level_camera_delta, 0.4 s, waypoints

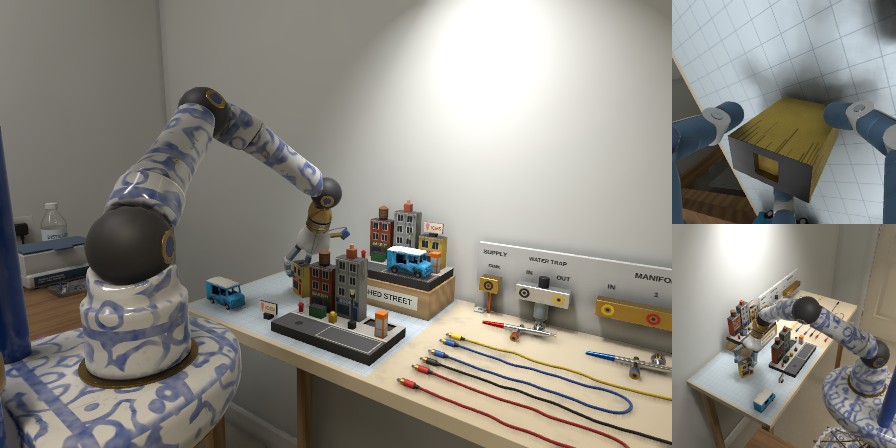R -78 339 1086, -22 88 41, -7 41 -91, 67, tips 0 -42 146, 36 21 146, -36 21 146. Base. Camera 1206, 0 19 98, 100 -1 0

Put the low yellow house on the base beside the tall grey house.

R500500500501500500470t500517500i487492500m514492500 B500500500
